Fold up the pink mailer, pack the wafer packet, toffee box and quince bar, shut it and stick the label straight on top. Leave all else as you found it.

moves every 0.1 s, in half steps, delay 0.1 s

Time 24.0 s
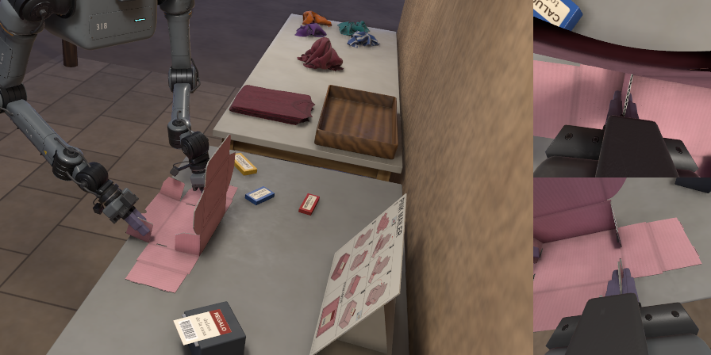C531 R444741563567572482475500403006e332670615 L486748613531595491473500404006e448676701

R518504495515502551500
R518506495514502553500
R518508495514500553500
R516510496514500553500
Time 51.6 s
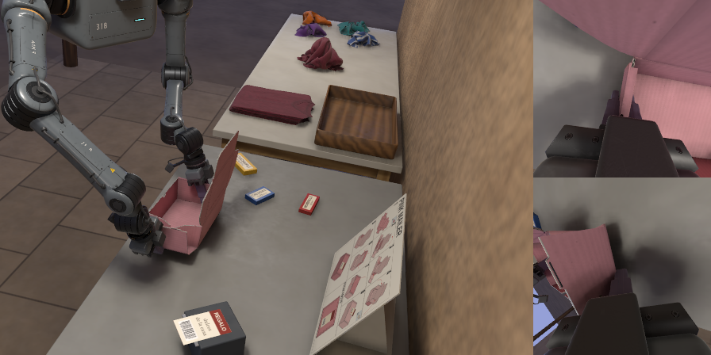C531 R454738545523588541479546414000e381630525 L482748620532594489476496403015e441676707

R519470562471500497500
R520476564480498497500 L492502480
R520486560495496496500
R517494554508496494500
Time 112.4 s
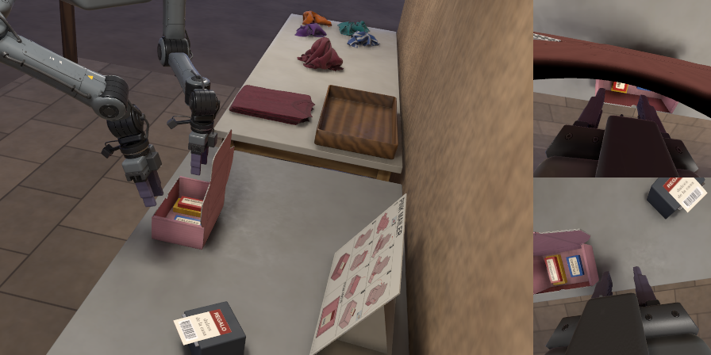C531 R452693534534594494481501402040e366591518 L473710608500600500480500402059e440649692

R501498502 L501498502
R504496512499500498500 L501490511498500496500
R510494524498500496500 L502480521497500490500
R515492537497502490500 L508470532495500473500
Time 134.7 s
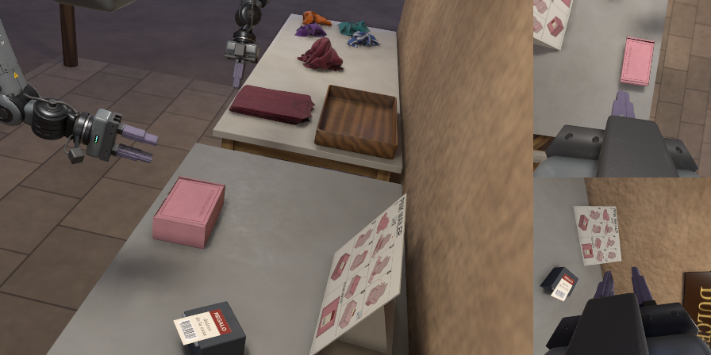C531 R456642508597524503524403501034e366555509 L496654637494588453402504521000e489595742

hold
hold
R500504500 L500504500
R500510500e500510500 L500510500e500510500
R500518500e500518500 L500518500e500518500
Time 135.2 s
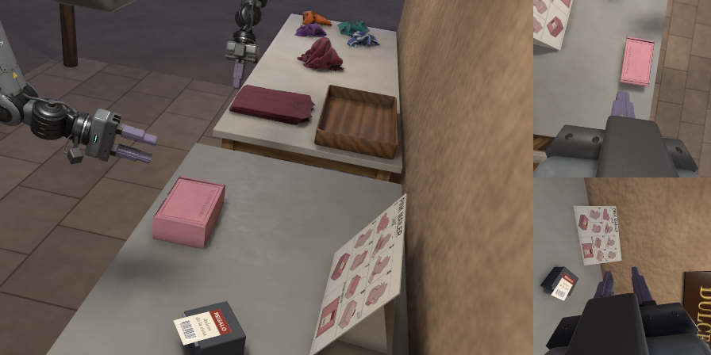C531 R456643508597524503524403501034e366556509 L496654637494588453402504520000e489596742

R500524500e498524501 L500524500e500526500
R500530500e498532501 L500530500e500532500
R500538500e500538500 L498540501e500538500
R500546500e504544498 L500546500e498542501
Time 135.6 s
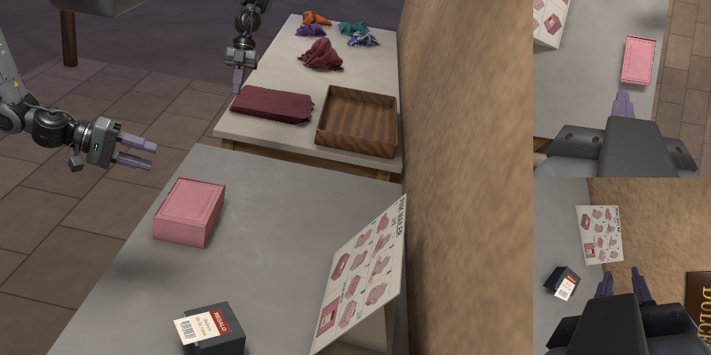C531 R456649508597524503524403501034e366563509 L496661637494588453402504521000e489603742

R500548500e504546498 L500546500e498542501
R500544500e502544499 L500542500e500542500
R500542500e500542500 L500544500e500542500
R500540500e500540500 L500542500e500540500
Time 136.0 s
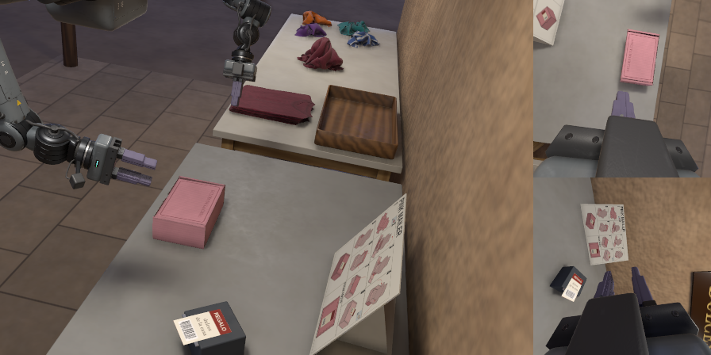C531 R456661508597524503524403501034e366573509 L496672637494588453402504520000e489613742

R500540500e500540500 L500540500e500540500
R500540500e500540500 L500540500e500542500
R500542500e500540500 L500542500e500542500
R499538498e498538501 L500540500e500540500
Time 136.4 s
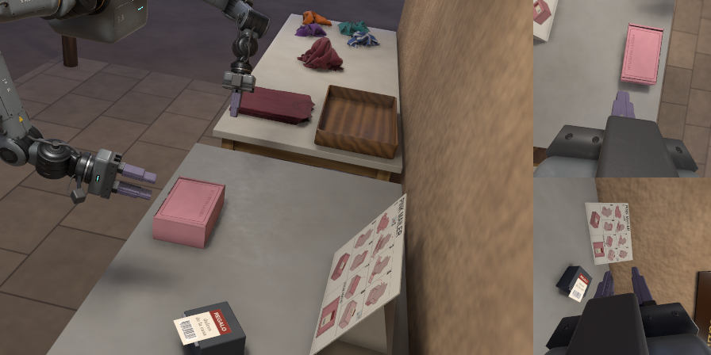C531 R456668508597524503524403501034e366582509 L496680637494588453402504520000e489622742

R499540498e500540500 L500540500e500540500
R500540500e500540500 L500538500e500540500
R501538502e500538500 L500538500e500540500
R500540500e500540500 L500542500e500540500
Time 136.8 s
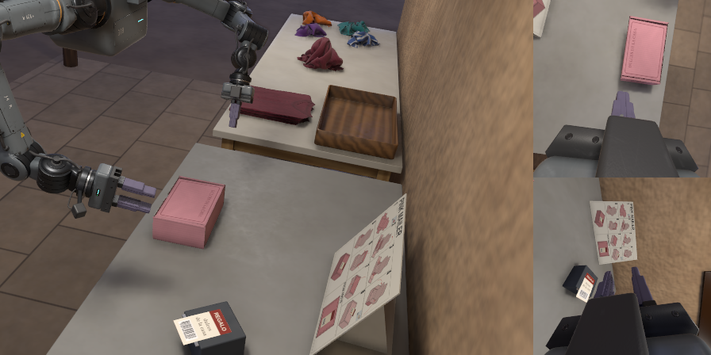C531 R456678508597524503524403501034e366591509 L496690637494588453402504520000e489631742

R500542500e500542500 L500542500e500540500
R500540500e500540500 L500538500e500540500
R500536500e498536501 L500536500e500538500
R500536500e498536501 L500538500e500538500
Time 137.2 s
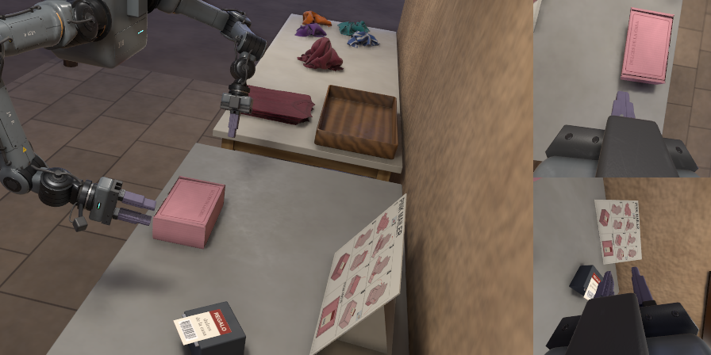C531 R456686508597524503524403501034e366600509 L496698637494588453402504520000e489640742

R500540500e500540500 L500540500e500540500
R500540500e500540500 L500540500e500540500
R500540500e500540500 L500540500e500540500
R500542500e502540499 L500540500e500540500
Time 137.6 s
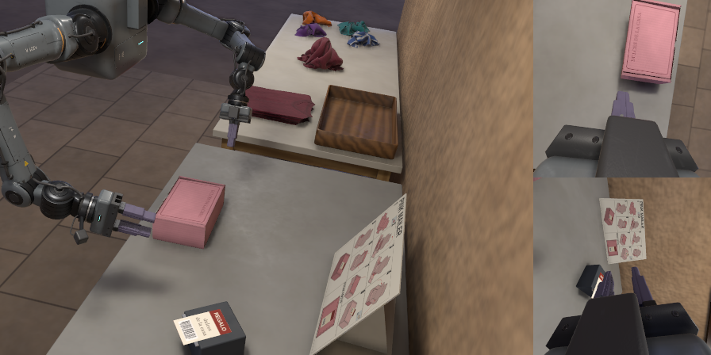C531 R456695508597524503524403501034e366608509 L496706637494588453402504520000e489648742

R500542500e502542499 L500542500e500540500
R500540500e500540500 L500540500e500540500
R500538500e498538501 L500538500e500540500
R500538500e498538501 L500538500e500540500
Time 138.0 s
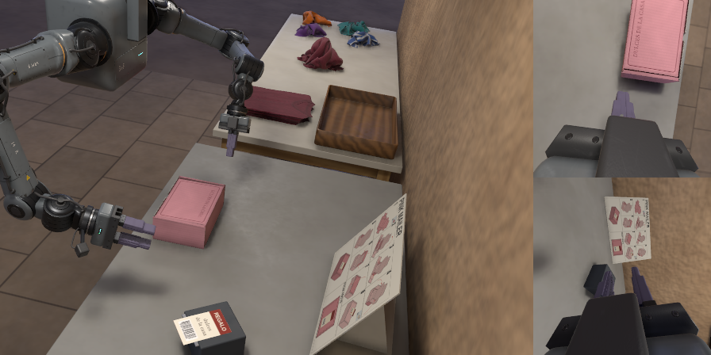C531 R456704508597524503524403501034e366617509 L496715637494588453402504520000e489657742

R500538500e500538500 L500540500e500540500
R500540500e500540500 L500540500e500540500
R500540500e500540500 L500540500e500540500
R500540500e500540500 L500538500e500538500
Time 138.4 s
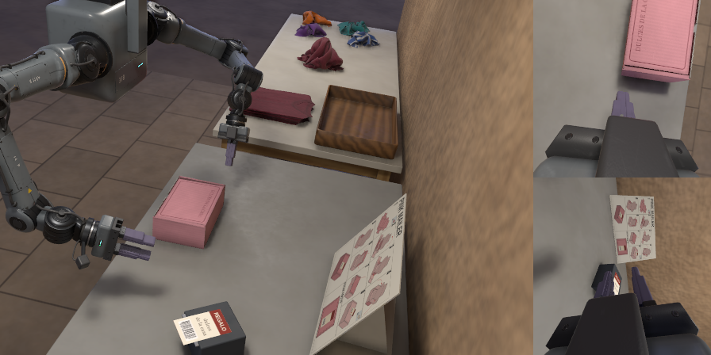C531 R456713508597524503524403501034e366626509 L496724637494588453402504520000e489666742

R500536500e500536500 L500536500e500536500
R500528500e498530501 L500530500e503532501
R500522500e495522503 L500522500e503528501
R500514500 L500512500e502518499
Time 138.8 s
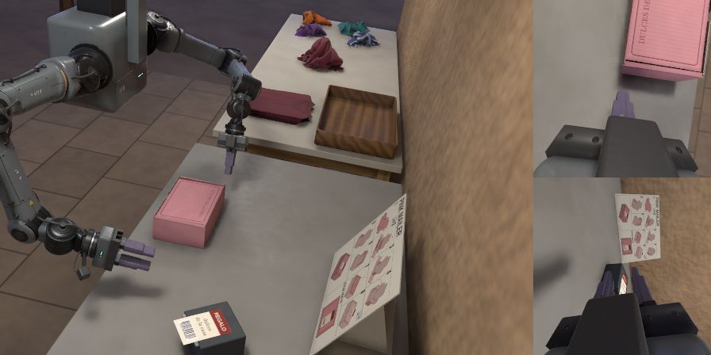C531 R456720508597524503524403501034e366633509 L496732637494588453402504520000e489674742

L500504500
R500502500
hold
hold
hold
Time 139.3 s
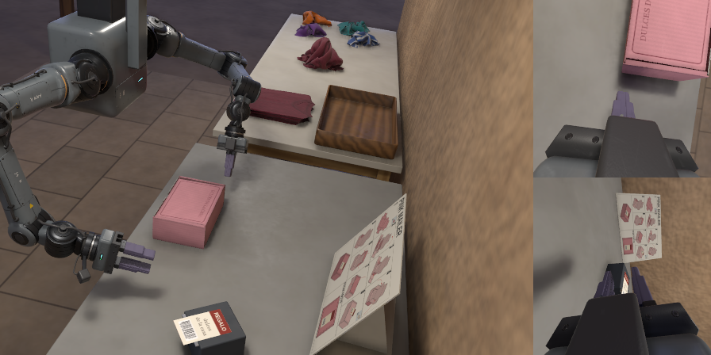C531 R456721508597524503524403501034e365633509 L496733637494588453402504520000e489674742

R503504476502490499500
R507506449501482497500
R513506425500480496500
R514508416500480496500
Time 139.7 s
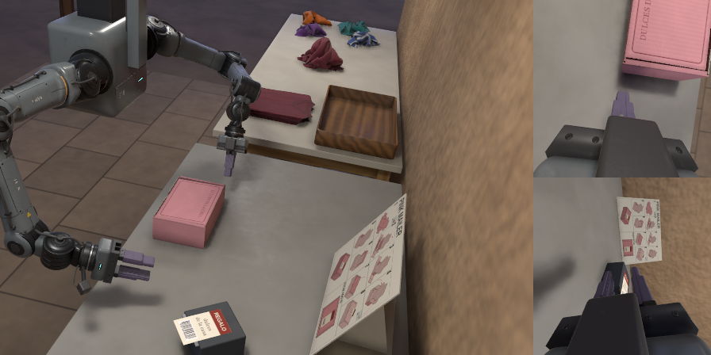C531 R458722495596522516521402504034e367638508 L496733637494588453402504520000e489674742

R514510414501480497500
R513508417501484497500
R512506424501488497500
R508506446499492498500
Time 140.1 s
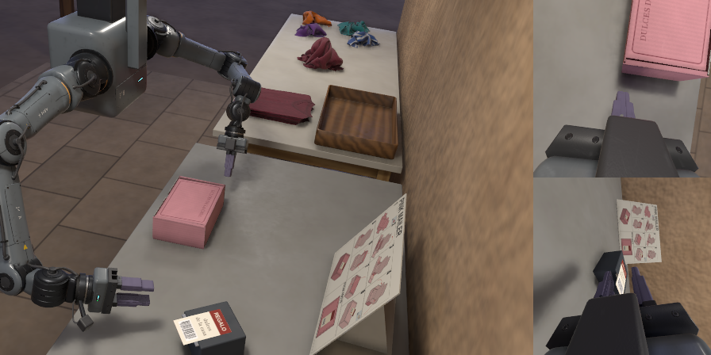C531 R460724480594520527519402505034e375653507 L496733637494588453402504520000e489674742

R506504465500494500500
R504504473500496500500
R506504472499496498500
R508502473501494497500e525574518
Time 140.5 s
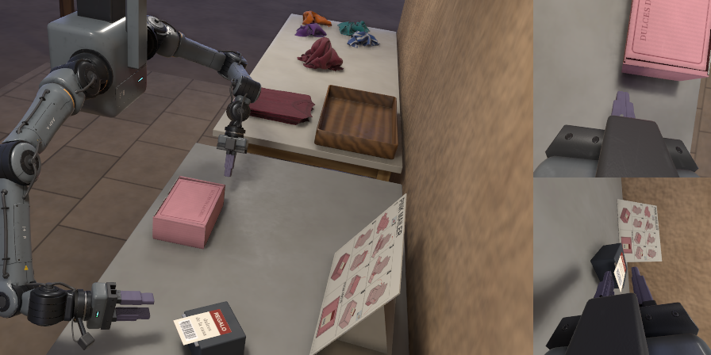C531 R462724472593519532518402506034e380664508 L496733637494588453402504520000e489674742

R510500477501494497500e526586525
R507504474499496498500e532586531
R502508470498496501500e537574532
R503514467501496502500e536546522
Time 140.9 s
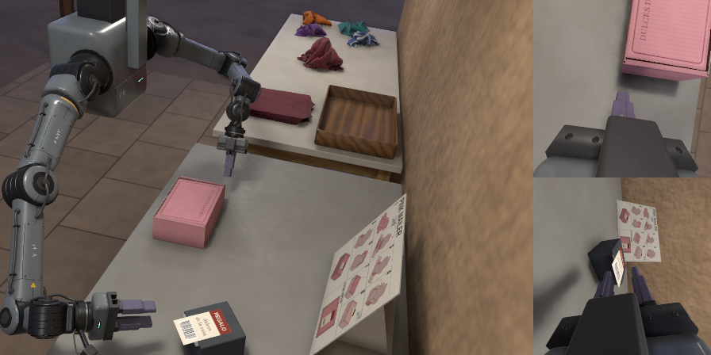C531 R463725467592519535518402507034e387682515 L496733637494588453402504520000e489674742

R515514468502494499500
R524514469499490498500
R531514477499492498500
R537516494499496498500e534494500
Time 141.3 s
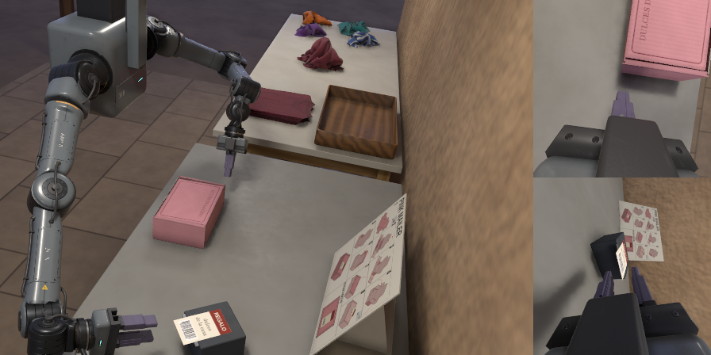C531 R467729461590517541516402507034e398685517 L496733637494588453402504520000e489674742

R533516503e512494498
R517510502e504496498
R504502498e500498500
hold
